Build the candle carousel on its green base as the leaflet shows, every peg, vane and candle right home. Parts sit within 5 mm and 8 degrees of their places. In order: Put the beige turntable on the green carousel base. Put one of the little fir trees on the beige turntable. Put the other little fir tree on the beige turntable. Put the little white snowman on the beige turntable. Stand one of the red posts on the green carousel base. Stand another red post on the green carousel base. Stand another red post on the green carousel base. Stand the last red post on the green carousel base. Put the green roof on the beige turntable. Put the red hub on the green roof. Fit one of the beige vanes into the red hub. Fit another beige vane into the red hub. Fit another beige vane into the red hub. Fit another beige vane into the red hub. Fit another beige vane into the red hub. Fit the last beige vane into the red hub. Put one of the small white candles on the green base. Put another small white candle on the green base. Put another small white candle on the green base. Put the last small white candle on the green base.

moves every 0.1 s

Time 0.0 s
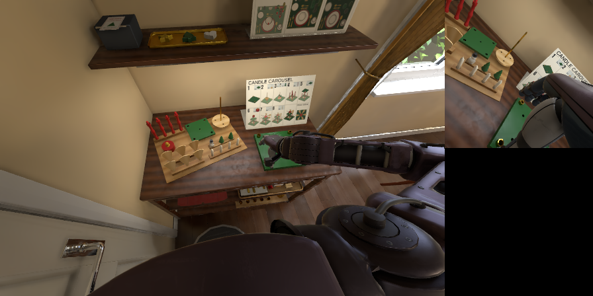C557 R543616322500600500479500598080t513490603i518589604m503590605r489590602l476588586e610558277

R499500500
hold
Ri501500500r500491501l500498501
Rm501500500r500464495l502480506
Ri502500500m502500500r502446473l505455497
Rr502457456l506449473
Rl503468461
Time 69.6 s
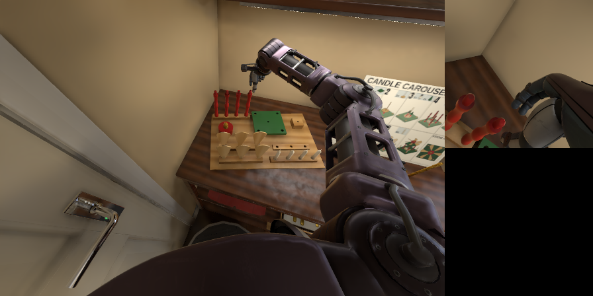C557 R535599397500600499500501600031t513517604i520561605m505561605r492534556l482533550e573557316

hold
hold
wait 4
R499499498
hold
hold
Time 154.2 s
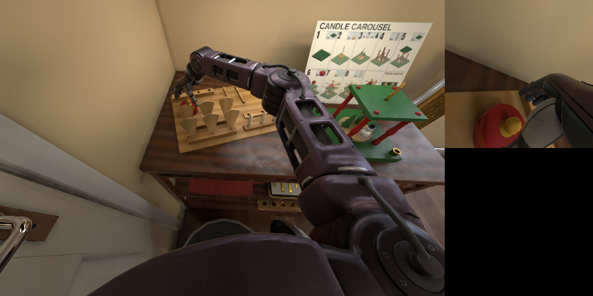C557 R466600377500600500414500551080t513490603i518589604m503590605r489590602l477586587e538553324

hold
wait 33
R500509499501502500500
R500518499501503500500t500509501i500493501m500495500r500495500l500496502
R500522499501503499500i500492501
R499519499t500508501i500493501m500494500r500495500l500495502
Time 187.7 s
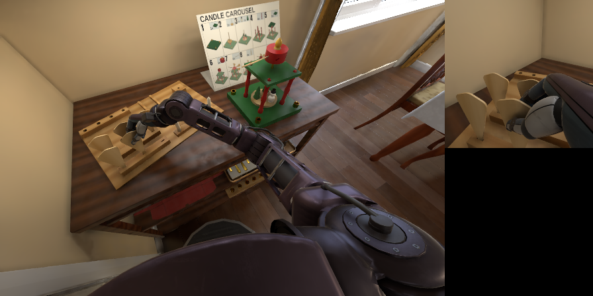C557 R433591321450571450424491564000t513534605i517547606m503545605r489542602l477543592e532590310

R499479499t500508498m500496499
R499486499
hold
hold
hold
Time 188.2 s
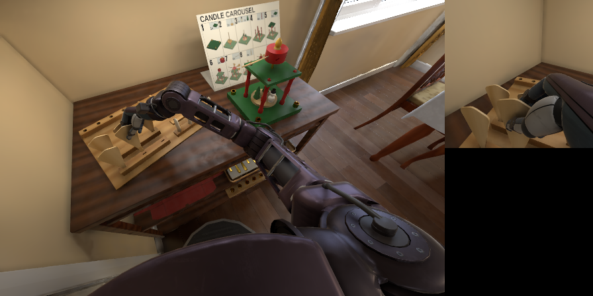C557 R433586321450571450424491564000t513534605i518547605m503544606r489542602l477541591e531587312

R502491500501501501500
R507483501504502503500
R515479504510506507500
R523480506517510511500
R532482508522512514500
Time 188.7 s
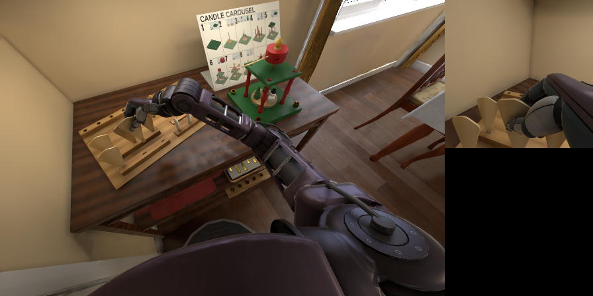C557 R439578324438571467432472568000t513534605i518547605m503544606r489542602l477541591e537588312

R539485509524512515500
R546488511525512514500
R550490513526512513500
R556492515527512512500r500501500
R560494517528511511500
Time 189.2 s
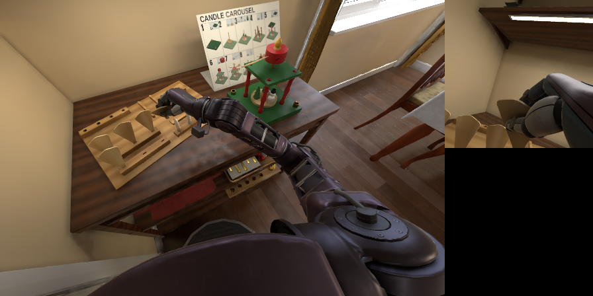C557 R463572332421560512457430557000t513534605i518547605m503544606r489542602l477541591e560598301

R563495517528510508500r500499500
R564495518528509505500
R565496518526508502500
R565496519525507500500
R566496519524506497500
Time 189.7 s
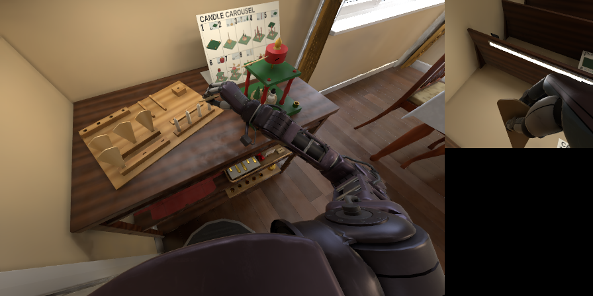C557 R495568341422541546467409525000t513534605i518547605m503544606r489541602l477541591e589593285

R567495519523505494500
R567495519522505491500
R566494520521504489500
R566494520520504486500
R564494520519504483500
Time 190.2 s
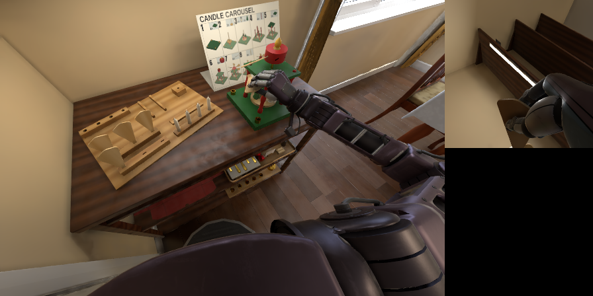C557 R529566351432535565451413495000t513534605i518547605m503544606r489541602l477541591e609570273

R556494517516504483500
R546494515513503484500
R533495513509503487500
R522497511506502491500
R511498507
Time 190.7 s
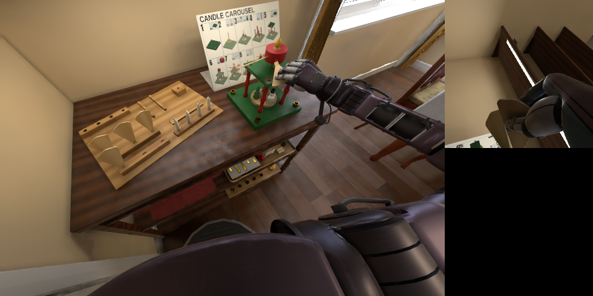C557 R547564357443536574433428483000t513534605i518547605m503544606r489541602l477541591e613554270

hold
R500499501500501500500
hold
hold
hold
R499501502501501496500
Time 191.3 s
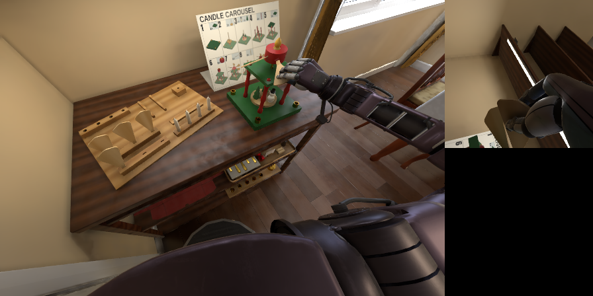C557 R548563358443536574432428483000t513534605i518547605m503544606r489541602l477541591e613553270

R498501505502501493500
R498501506502501495500
R499500507t499508497
R499500507
R499499506
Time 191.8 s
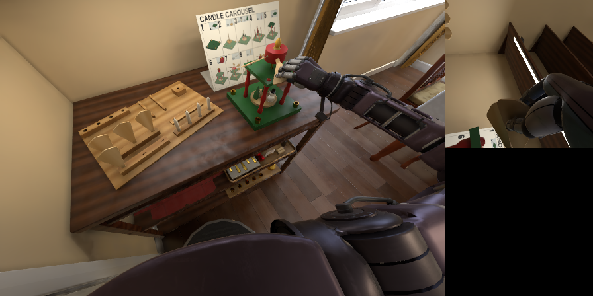C557 R548564361447538576428433483000t513534605i518547605m503544606r489541602l477541591e612557272

R499499504
hold
hold
hold
R499499504
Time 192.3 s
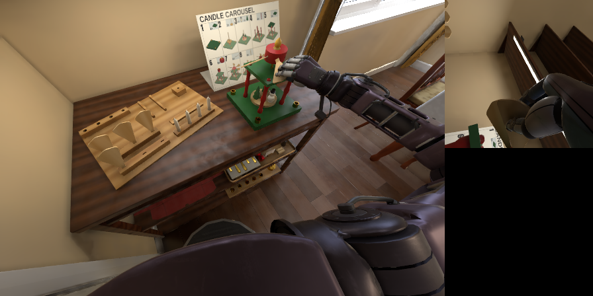C557 R548564362447538576428433483000t513534605i518547605m503544606r489541602l477541591e612558273

R499499509
R499499513
R499499512499501501500
R495498507499504503500
R491498502499509504500
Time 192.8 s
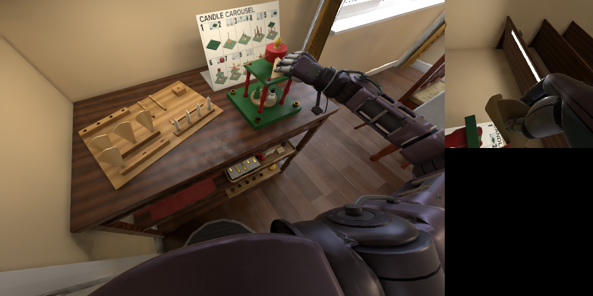C557 R547563367448537577429431486000t513534605i518547605m503544606r489541602l477541591e610562276

R484499501499516503500
R478499502500522501500
R475500504500526500500
R476500507500527500500
R477500509500527500500
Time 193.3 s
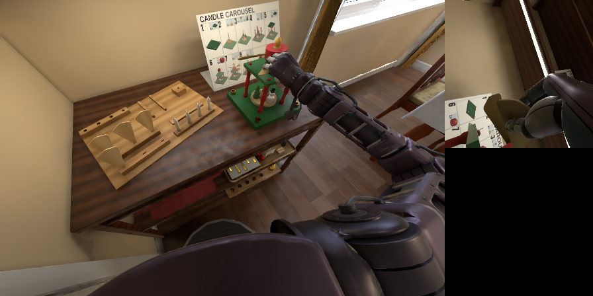C557 R538563370481537591431429514000t513534605i518547605m503544606r489541602l477541591e607571277

R477499511500526500500e471535526
R478499512500526500500
R479499514501526500500
R480500516500526499500
R482500517500526499500
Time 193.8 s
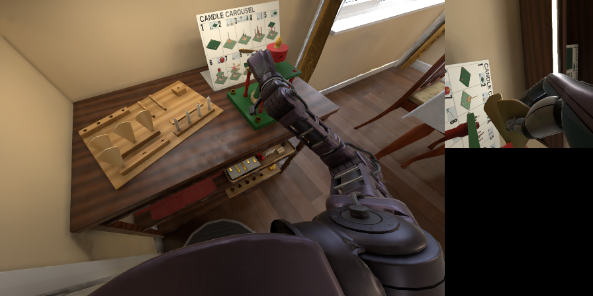C557 R530563376518537591442429540000t513534605i518547605m503544606r489541602l477541591e588588291

R485499516500523500500
R488499512500518500500
R492499506500510500500
R495499501
hold
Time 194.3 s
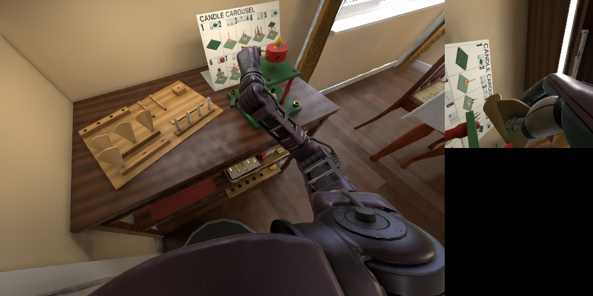C557 R526563381540537584454430554000t513534605i518547605m503544606r489541602l477541591e570595300

hold
hold
hold
Rt500504499i500498500m500498499r500501500
Rt499500500i500499500m500499500r500499500
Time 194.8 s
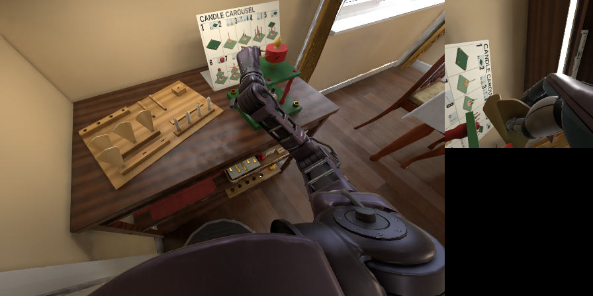C557 R526563381540537584454430554000t513533605i518547606m503544606r489542602l477541591e570595300

Rt500498500i500502500m500502500r500502500l500502500
Rt500496500i500504500m500505500r500504500l499504500
Rt500490499i500511499m500512499r500512500l499512500
Rt500489499m500512499r500515500l499515501
Rt500492500i500505500m500508500r500511500
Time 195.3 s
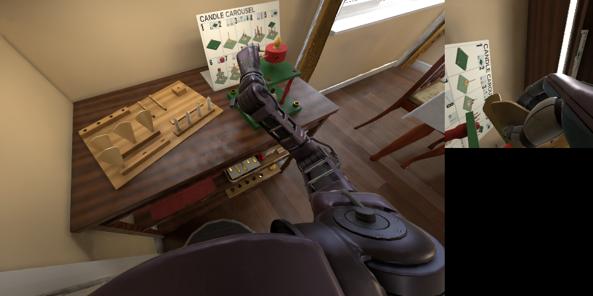C557 R526563381540537584454430554020t513523605i518557605m503556605r489554602l476554592e570595300

Rt500497500l500507500
Rl501503500
hold
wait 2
R490500494
R481500490t500499500i500501500r500501500l500501500
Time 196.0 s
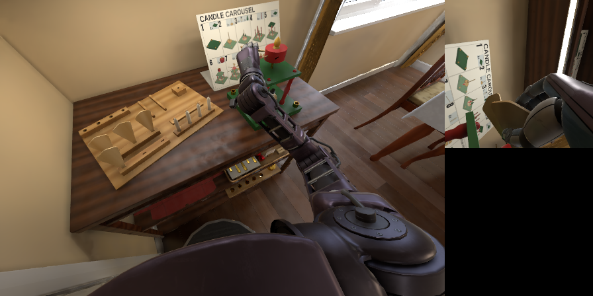C557 R525563380540537584454429554022t513522605i518556606m503557605r489557602l477559592e569595300

R472500486
R471501485500499500500
R474503486499493503500e484512495
R481504488497486507500e499510491
R483508487495480510500
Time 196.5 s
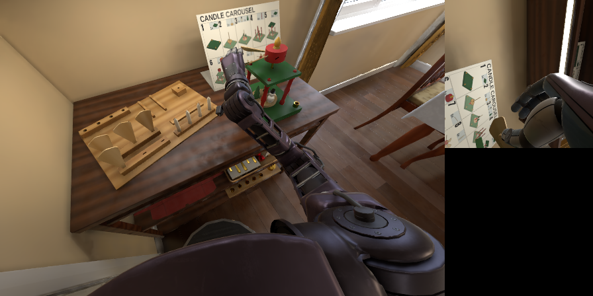C557 R513565374531540586452428551024t513521605i518557606m503557605r489558602l477560592e562600299

R479512485493476511500
R473516481491474512500
R468518479490474513500
R464518476488475513500
R461518474486475513500
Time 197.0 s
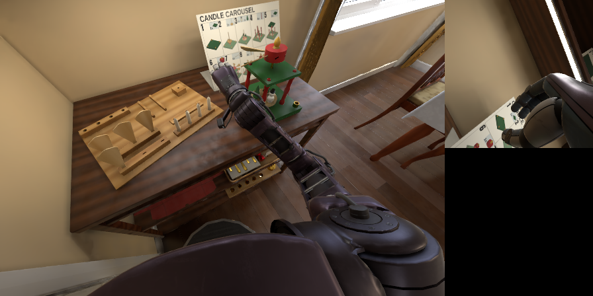C557 R498573365485555582448425541024t513521605i518557606m503557605r489558602l477560592e568601295

R458516471483476512500
R455515469482477511500
R451513467480478510500
R449512466478479509500e484496512
R448509464476481507500
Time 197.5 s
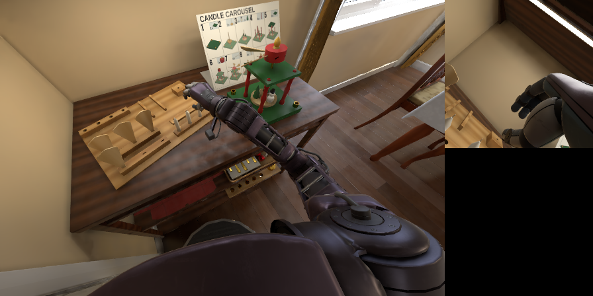C557 R474580349447569549446428544024t513521605i518557606m503557605r489558602l477560592e564601297

R447506463475483505500
R447503462473485503500e464492519
R446501462472486501500
R447499462472488499500
R447497462472489497500e451488514
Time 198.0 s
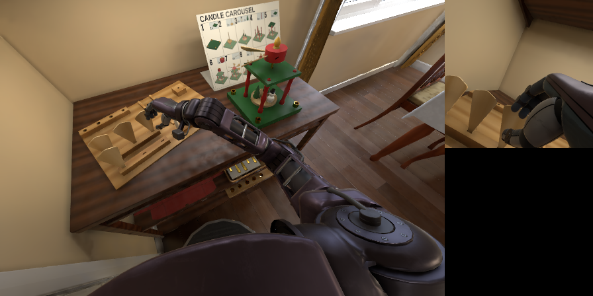C557 R448582329437578500437449558024t513521605i518557606m503557605r489558602l477560592e545598305

R449495462472490496500e452483513
R452494463472491494500e456476514
R457494466474493494500e459478509
R462495470478494494500e465480506
R471500477487497496500e476485504
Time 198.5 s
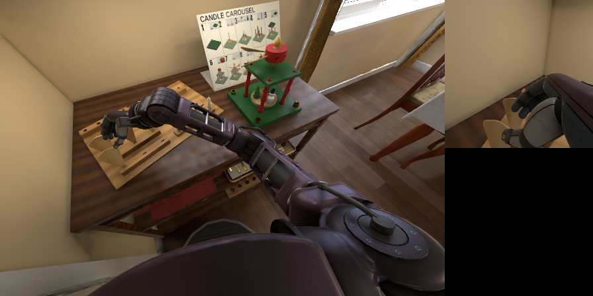C557 R426580311447572456425483564024t513521605i518557606m503557605r489558602l477560592e524588310

R481504484495499498500e487493501
R491504491e494499499
hold
hold
hold
R497506503498500499500
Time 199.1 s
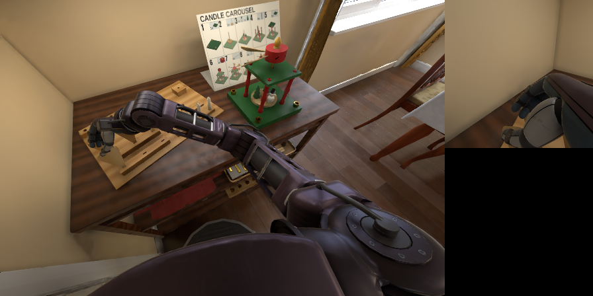C557 R421581306448571452424488564024t513521605i518557606m503557605r489558602l477560592e520586311

R495514505497500498500
R496523503497500498500
R499528500t500506500i500494500m500494500r500495500l500495500
R501526499
R501521499t500506500i500494500m500494500r500495500l500495500
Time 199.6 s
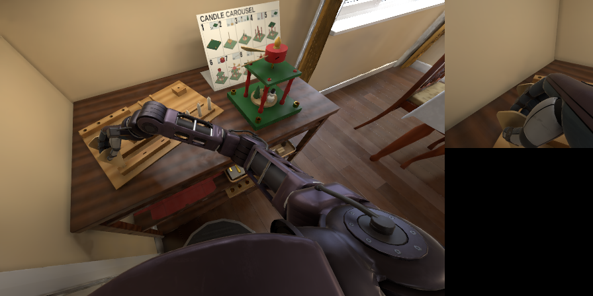C557 R419591308450570450424492564016t513525605i518553606m503553606r489555602l477556592e521590308

R500512499t500505500i500494500m501494500r500494500l500494500
Rt500505500i500494500m500494500r500494500l500494500
R500500499t500505500i500493500m500494500r500494500l500494500
Rt500505500i500493500m500494500r500494500l500494500
Rt500505499r500494500l500494500
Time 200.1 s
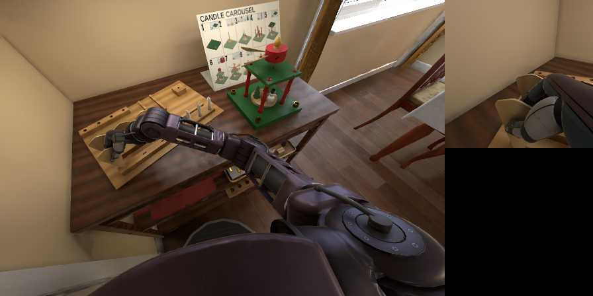C557 R420595308450570450424492564001t513531605i518545606m503544606r489546602l477548592e522592307

Rt500504499m500499499r500492500l500492500
Rt500508497i499496498m500499498
R500498500i499497499m500500499
R499491500r501498499
R499483500
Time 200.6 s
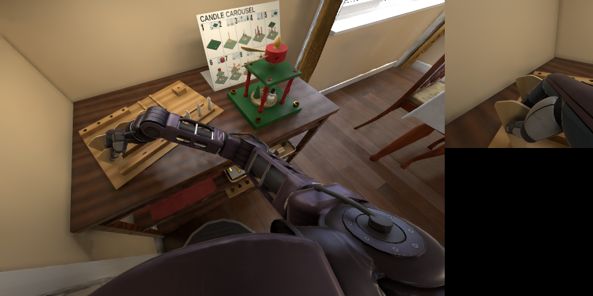C557 R420593308450570450424492564000t513531605i517543606m503543605r489540603l477540592e522591307

R499479499
R499479499
R499486499
hold
hold
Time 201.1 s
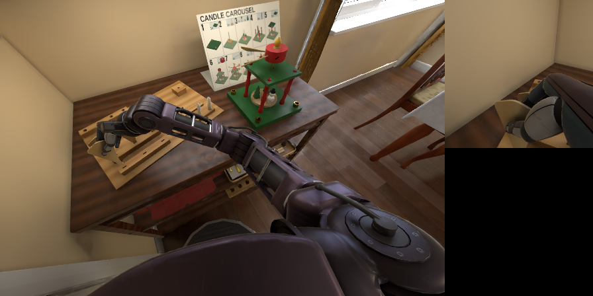C557 R419586308450570450424492564000t513531605i517543606m503543605r489540603l477540592e520588309

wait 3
R500500500
hold
hold
R500500499
hold
hold
R502490501
R506481503501500501500
R515479506507503507500
R525485509513505513500
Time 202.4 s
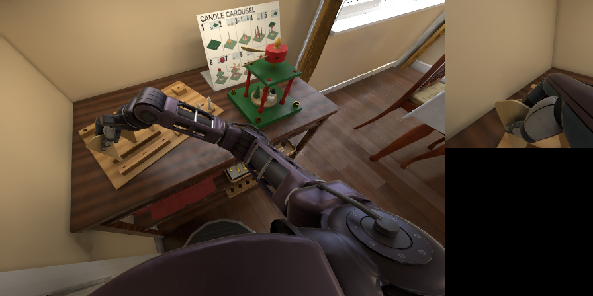C557 R422580309447570453425487565000t513531605i517543606m503543605r489540603l477540592e522586311

R536491513519507517500
R545495514522508519500
R554497515524508519500
R560497517525508517500
R564497518525508514500
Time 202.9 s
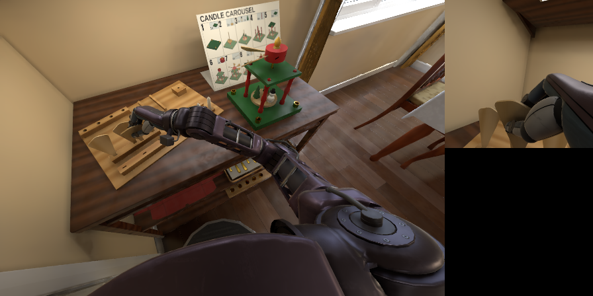C557 R445577318423562487444443560000t513531605i517543606m503543605r489540603l477540592e549599304

R565497518524507511500
R565496518523506508500
R566494519522505505500
R565493519520505503500
R565492519519505501500
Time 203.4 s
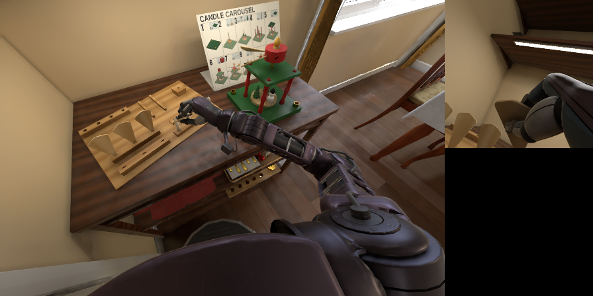C557 R477574328416551518458417538000t513531605i517543606m503543605r489540603l477540592e583592292

R565491520519505499500
R564490520518505497500
R565489521518506496500
R565489521518506494500
R564488522517506492500
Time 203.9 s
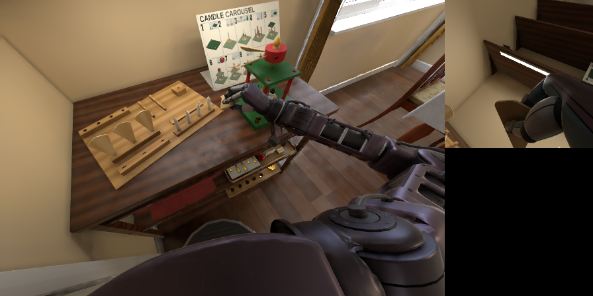C557 R509569338421546540456411514000t513531605i517543606m503543605r489540603l477540592e607567279

R563487523517506491500
R562486525517507490500
R560486526517507488500
R551488526515507488500
R540490525513507488500
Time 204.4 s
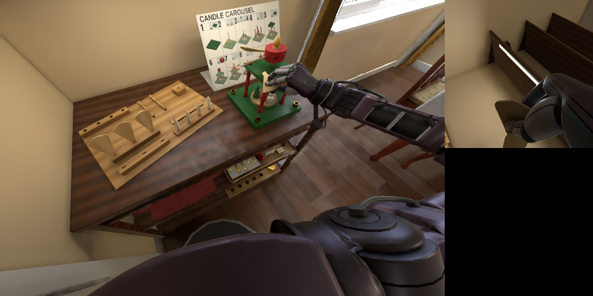C557 R539563350435545561441420495000t513531605i517543606m503543605r489540603l477540592e614549270

R527493523510506491500t501508498i500498499r500499500
R515496519507504493500
R506498512504503496500
hold
hold
